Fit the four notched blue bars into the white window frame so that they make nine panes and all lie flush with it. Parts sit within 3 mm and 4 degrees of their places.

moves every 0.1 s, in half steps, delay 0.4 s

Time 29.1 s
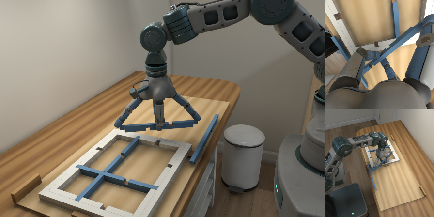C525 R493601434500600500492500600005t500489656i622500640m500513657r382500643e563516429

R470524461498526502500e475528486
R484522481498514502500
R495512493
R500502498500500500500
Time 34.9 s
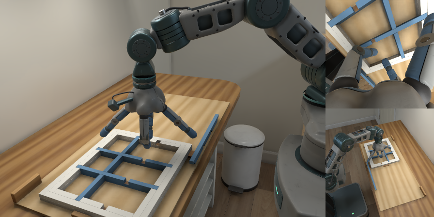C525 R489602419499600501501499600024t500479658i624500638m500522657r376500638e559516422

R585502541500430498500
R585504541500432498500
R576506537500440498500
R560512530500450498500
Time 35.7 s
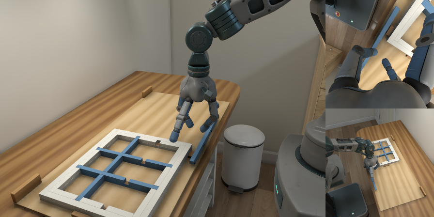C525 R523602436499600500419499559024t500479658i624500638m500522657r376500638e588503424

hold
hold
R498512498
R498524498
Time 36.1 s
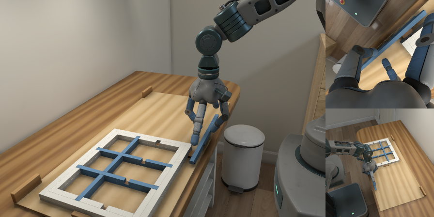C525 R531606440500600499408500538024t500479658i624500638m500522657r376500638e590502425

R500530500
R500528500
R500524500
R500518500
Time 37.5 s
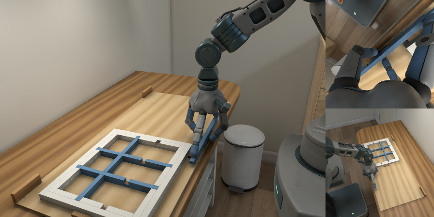C525 R531614440500600500408500539022t500480658i624500638m500521657r376500638e586504426

Rt500504497i499500501m500492496r501500501
Rt500516489i496500504m500474483r503500503
Rt500525481i493500506m500461469r506500506
Rt500527479m500459465r507500506
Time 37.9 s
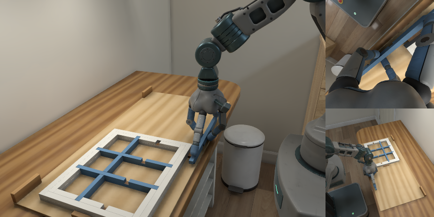C525 R531614440500600500408500539010t500488657i624500638m500516657r376500638e586504426

R500494500i493500506r508500506
R500486500t500526481
R500476500r507500506
R500466500i493500506
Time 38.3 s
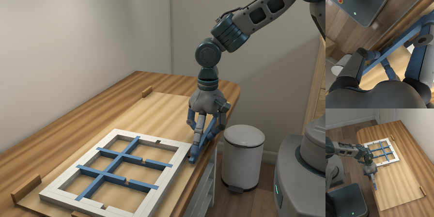C525 R531614440500600500408500539006t500490656i622500640m500514656r377500639e586504426

R491462494i492500506
R476464480
R455472464i493500506r508500506
R434478449
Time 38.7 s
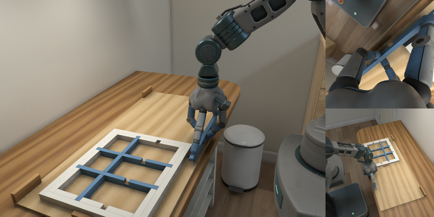C525 R531611440500600500408500539005t500490655i621500641m500514656r378500640e588503426

R419484438
R410492429r507500505
R405496424e424530483
R402500422
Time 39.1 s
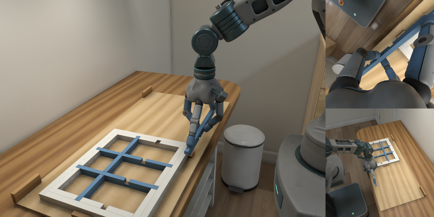C525 R526604436500600500408500539005t500490655i622500640m500514656r378500640e587502425

R404500422i492500506m500459465r507500505
R403502424500500502500
R410506429
R424512439
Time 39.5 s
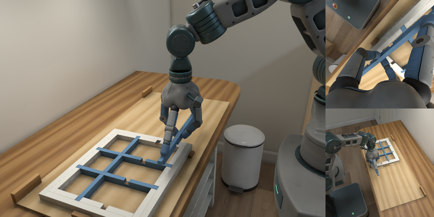C525 R511601423500600500408500539005t500490655i621500641m500514656r378500640e573506422

R443520456e448534481
R464526472
R481522485
R493512493
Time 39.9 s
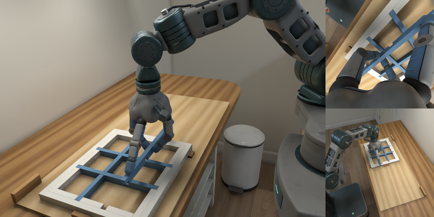C525 R489602405500600500408500539005t500490655i621500641m500514656r378500639e555513417

hold
hold
hold
R502500502499498504500
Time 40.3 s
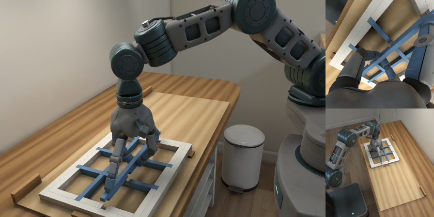C525 R480606398500600500408500539005t500490655i620500641m500514656r378500639e546519414

R505502503497498507500
R505502505498498509500
R503502504
hold
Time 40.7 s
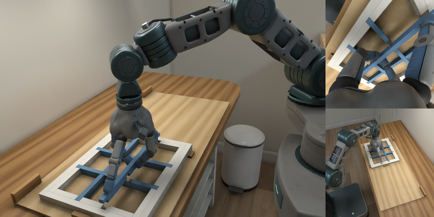C525 R480607398500600500408500539005t500490655i620500641m500514656r378500639e546519414

hold
hold
hold
R500506500
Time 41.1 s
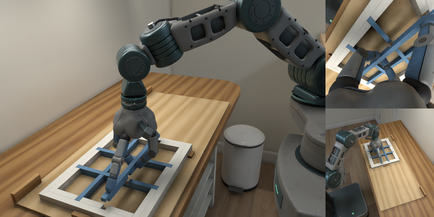C525 R480607399495600499408496538005t500490655i620500641m500514656r378500639e550518415

R500514500500500502500
R500516500t500525482i493500505m500459464
R500512500
hold
R502502502498500500500
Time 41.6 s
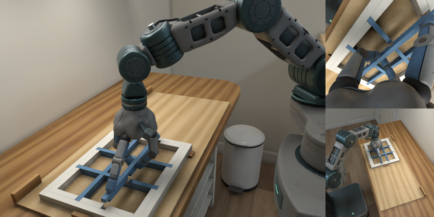C525 R480608399495600499408496538005t500490655i620500641m500514656r378500639e549518415

R504504501
R503506504
R503506504
R501508504
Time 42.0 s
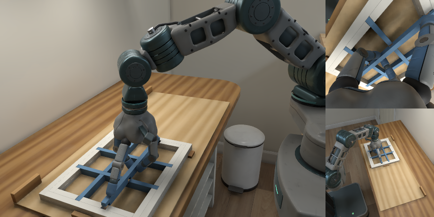C525 R480610398494600499408495538005t500490655i620500641m500514656r378500639e549519414

hold
R499508504
R500508502
hold
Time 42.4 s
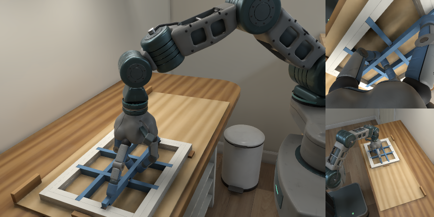C525 R480611398494600499408495538005t500490655i620500642m500514656r378500639e549519414

R502508502
R503508504i493500505r508500507
hold
hold
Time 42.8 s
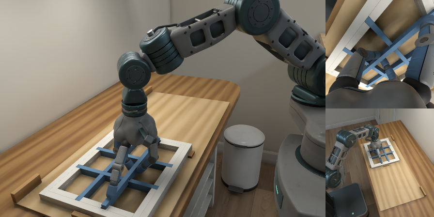C525 R480611398495600500408495538005t500490655i619500642m500514656r377500639e548519414

R503498504t500525483r507500505
R503488504
R501480504
R501478504t500525482r508500506
R501484504
hold
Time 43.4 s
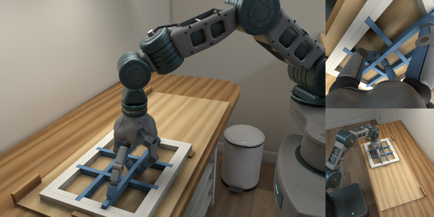C525 R480611398495600500408495538005t500490655i619500642m500514656r378500639e549519414

hold
hold
R500504498
R502512498500500498500
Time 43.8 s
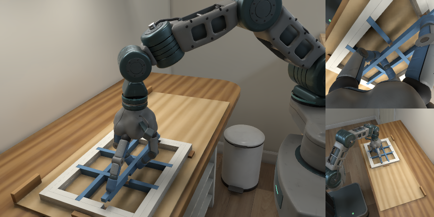C525 R480608399494600499408495538005t500490656i619500642m500514656r378500639e550517415

R500516498
R500514498
hold
R502502500
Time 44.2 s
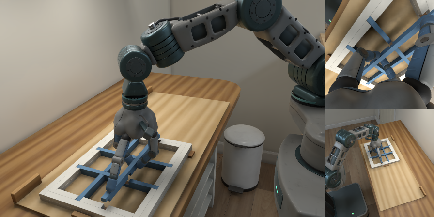C525 R480608399494600498408495538005t500490656i619500642m500514656r378500639e550517415

R504502501
R503504504
R501506506
R499508506
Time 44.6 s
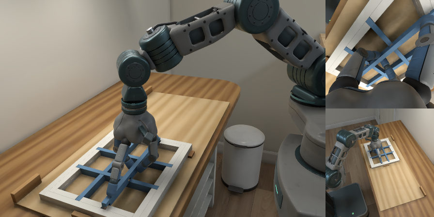C525 R480610398495600499408496538005t500490656i619500642m500514656r378500639e549518414

hold
R497508505
hold
R500508502m500458463
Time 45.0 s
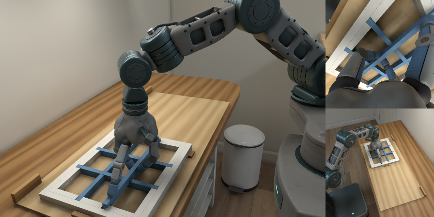C525 R481611398495600499407496537005t500490656i619500642m500514656r378500639e549518414

hold
R502508502
hold
R503508504
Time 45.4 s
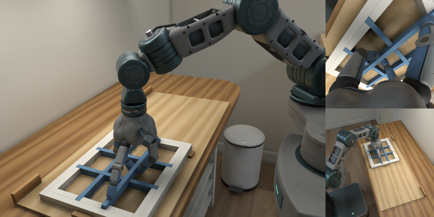C525 R480611398496600500408496538005t500490656i619500642m500514656r378500639e548519414

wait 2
R501510504
hold
R501512504
R500512502
R502512502
R504510501
R504504501
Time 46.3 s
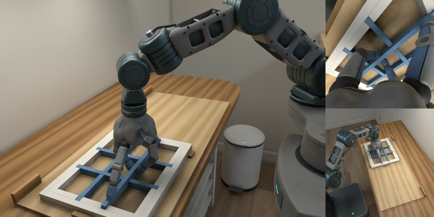C525 R480612398496600500408496539005t500490656i619500642m500514656r378500639e548519414

R505506503
R503508506
R503510506
R501510506
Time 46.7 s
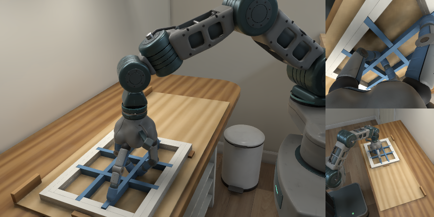C525 R480613398495600499408496539005t500490656i619500642m500514656r378500639e548519414

R501510504
hold
hold
R502508502t500513492i497500503m500476484r504500503
R503506504t500501500i499500500m500501500r501500500
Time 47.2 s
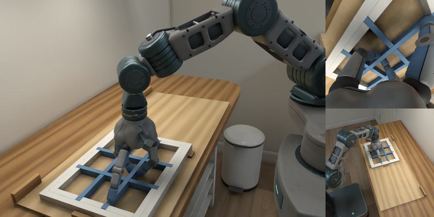C525 R480614398496600500408496539005t500490656i619500642m500514656r378500639e547520414

R503504504t500498500i499500500m500502500r501500500
R501502504t500496500i499500500m500504500r499500500
R500502502t500488500i501500500m500509500
R500498500t500478501i503500499m500520500r498500499
R500480500i500500501m500515500r501500501
R500462500i503500498m500509500r500500501
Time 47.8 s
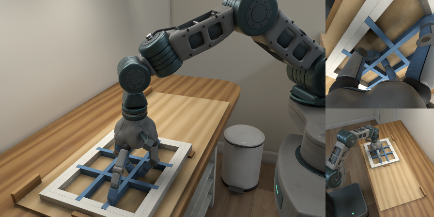C525 R481614399496600500408496538010t500488656i619500641m500517657r379500640e547520414

R504436499
R508418499
R520406496
R532404496i501500499
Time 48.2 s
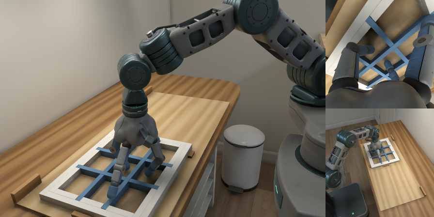C525 R481611399495600499408496538047t500467657i621500641m500533657r377500638e548519414

R540410495e547466504
R542422494e545474502
R533442494
R524464496
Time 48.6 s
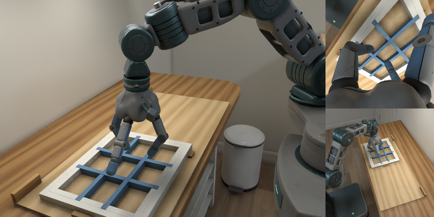C525 R483597398495600498408496538050t500465657i623500639m500534657r376500638e553512416

R512484498
hold
R500500500
hold
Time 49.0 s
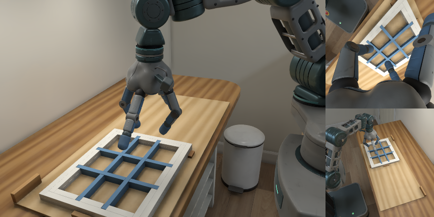C525 R491579397495600498408496538050t500465657i624500638m500534657r376500638e563505416

hold
Rr500500499
hold
hold
